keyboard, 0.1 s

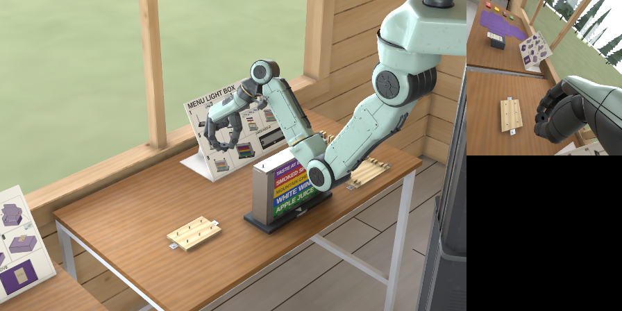R -34 1032 1768, 0 100 1, -100 0 -2, 20, tips 20 34 149, 31 73 150, 8 75 150, -13 52 68. Base. Camera 1344, 0 52 85, 100 1 0

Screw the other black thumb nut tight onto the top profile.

> x15 B -21 0 -0.8
